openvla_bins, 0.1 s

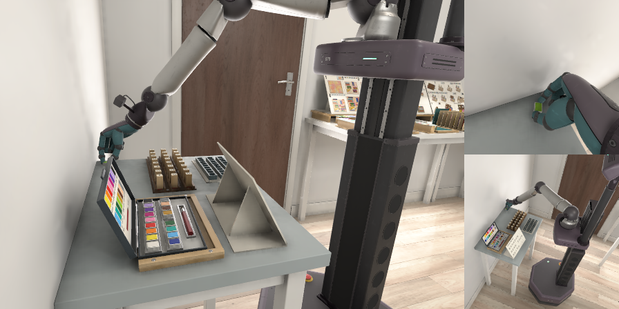R -376 18 886, -19 98 -4, -90 -16 40, 8, tips 15 31 125, 15 63 126, 6 44 73, -10 40 64, -22 39 58. Base. Camera 300, 5 -96 -28

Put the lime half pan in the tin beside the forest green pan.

128 128 128 128 128 128 13 128 128 128 128 128 128 128 128 128 128 128 128 128 128 128 128 128 128
